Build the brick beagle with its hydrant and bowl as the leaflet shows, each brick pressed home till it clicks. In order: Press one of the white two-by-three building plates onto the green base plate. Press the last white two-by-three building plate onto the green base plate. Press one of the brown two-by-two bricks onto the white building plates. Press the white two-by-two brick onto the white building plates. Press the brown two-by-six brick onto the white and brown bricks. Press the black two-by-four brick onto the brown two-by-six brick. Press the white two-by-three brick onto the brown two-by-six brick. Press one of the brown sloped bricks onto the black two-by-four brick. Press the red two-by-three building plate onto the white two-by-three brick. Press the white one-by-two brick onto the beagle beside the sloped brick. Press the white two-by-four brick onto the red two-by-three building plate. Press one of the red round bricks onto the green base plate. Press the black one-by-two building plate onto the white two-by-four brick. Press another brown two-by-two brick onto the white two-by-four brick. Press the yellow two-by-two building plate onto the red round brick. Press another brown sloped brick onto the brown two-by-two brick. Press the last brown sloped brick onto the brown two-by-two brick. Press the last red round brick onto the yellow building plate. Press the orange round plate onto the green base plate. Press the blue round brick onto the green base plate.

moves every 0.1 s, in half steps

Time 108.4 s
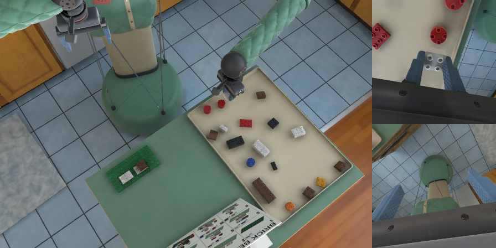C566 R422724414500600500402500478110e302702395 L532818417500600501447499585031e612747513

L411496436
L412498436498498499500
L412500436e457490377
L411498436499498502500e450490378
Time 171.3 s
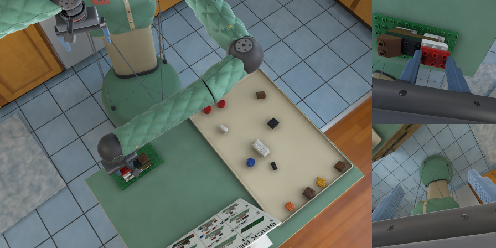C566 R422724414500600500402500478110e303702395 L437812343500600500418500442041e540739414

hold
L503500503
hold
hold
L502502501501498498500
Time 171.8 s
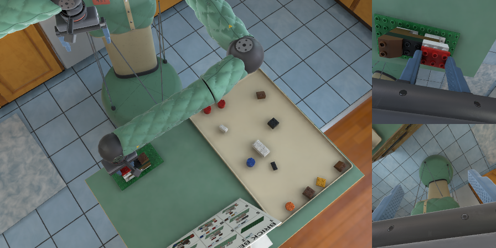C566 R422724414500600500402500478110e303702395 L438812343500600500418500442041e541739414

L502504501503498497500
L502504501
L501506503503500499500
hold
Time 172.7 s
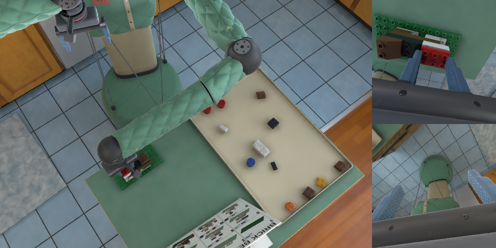C566 R422724414500600500402500478110e303702395 L438813343501600502419503442041e539740414

L501510503
L501516503
L501520503
L502524501500500500500e495510498
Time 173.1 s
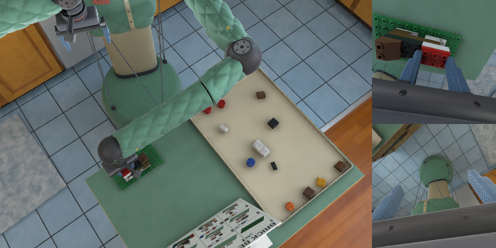C566 R422724414500600499402500478110e303702395 L438814343501600502419502442041e539740413

hold
hold
L501508503
L501502503
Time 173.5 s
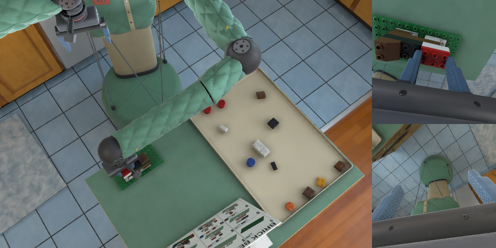C566 R422724414500600500402500478110e303703395 L438815343501600502419502442041e539740414

L501500503
hold
L503500503
hold
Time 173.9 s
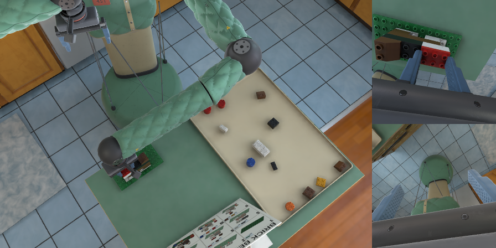C566 R422724414500600500402500478110e303703395 L438814343501600502419502442041e539740414

L503500503500500500510
hold
hold
hold
L501498503
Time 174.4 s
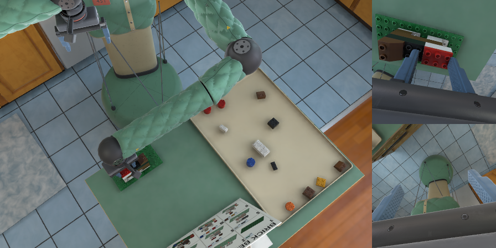C566 R422724414500600500402500478110e303703395 L438814343501600502419502442051e539740414

L505480504
L512460508500502500500
L534454517500508500500
L559462531500514500500e552482530
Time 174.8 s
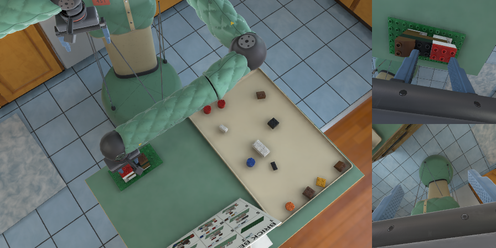C566 R421724414500600500402500478110e303703395 L441808344502600502417503444051e543737416

L580476541500524500500e568490539
L591484546500532500496e577498548
L597492548499538502500e584502558
L597496548499540502500e582504561
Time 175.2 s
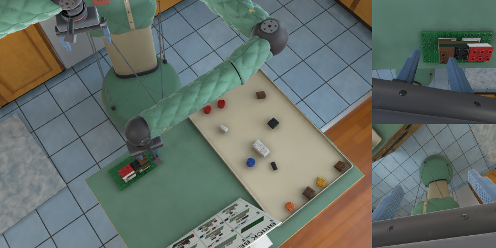C566 R422724414500600500402500478110e303703395 L459804353501600501407502463047e560734427

L597502548500542500500e576510561
L595506547500544500500e570514560
L597510548500546500500e573516568
L595512547500544500500e566516567
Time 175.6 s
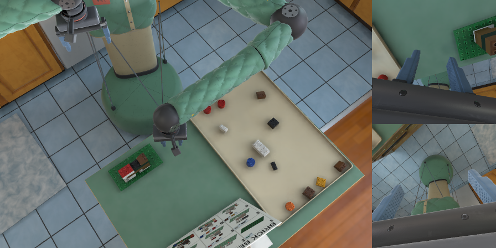C566 R422724414500600500402500478110e303703395 L483805365501600500400501500047e577736443

L593518546500544500500e560518567
L592520548502544501500e558518570
L591524547502542501500e552518570
L590528545500542500500
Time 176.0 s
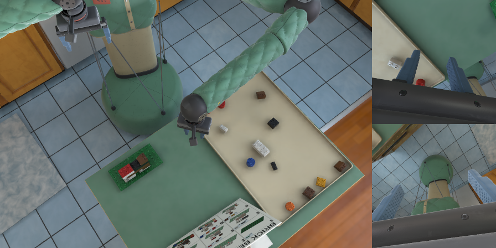C566 R422724414500600500402500478110e303703395 L500809374500600500404500528047e591739460

L590532545500540500500
L587532546500538500500
L580534542500534500500e536518567
L573536537500528500500e528512559
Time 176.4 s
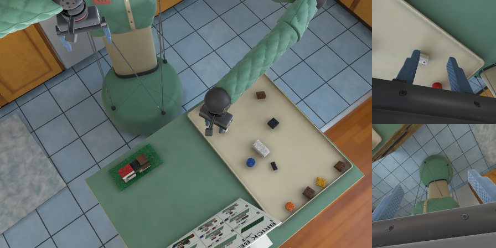C566 R422724414500600500402500478110e303703395 L521817384499600500417500556047e601744478

L559536531501518498500
L542536523501510498500
L521528512
L506526505
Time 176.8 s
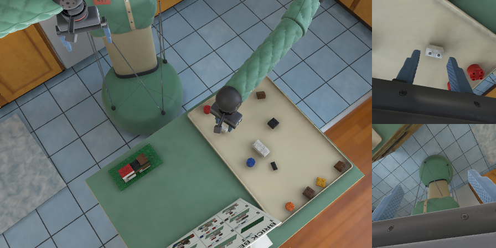C566 R422724414500600500402500478110e303703395 L529824388500600500422500562047e605747486

L499516502
hold
hold
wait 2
L496500500
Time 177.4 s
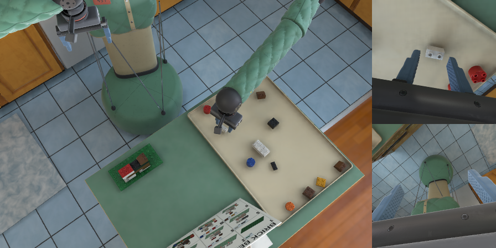C566 R422724414500600500402500478110e303703395 L529825388500600500421500562047e605748487

hold
hold
hold
L497516503
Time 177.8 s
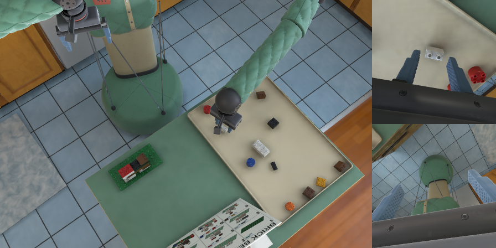C566 R422724414500600500402500478110e303703395 L529825388500600500421500562047e605748486

L497530503
L497530501
L497520501
hold
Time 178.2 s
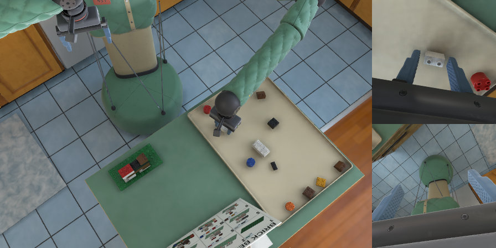C566 R422724414500600500402500478110e303703395 L529830388500600500421500562047e605750485

L499504502
L499500502
hold
L497500501500500500460
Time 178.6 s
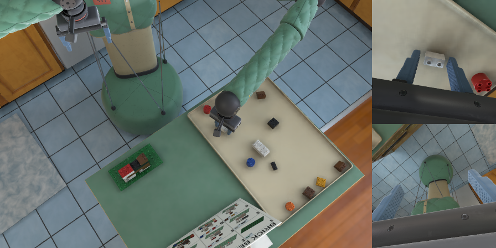C566 R422724414500600500402500478110e303703395 L529831388500600500421500562047e605750485

L497500501500500500460
L497500501500500500460
L497500503500500500460
hold
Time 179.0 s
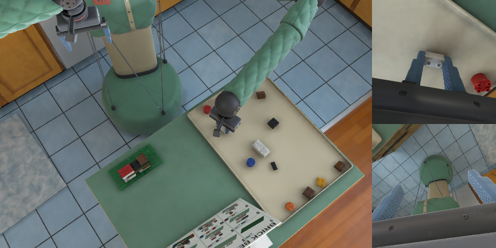C566 R422724414500600500402500478110e303703395 L529831388500600500421500562031e605750485

L499500502
L499496502
L497476501
L490454498e496478489
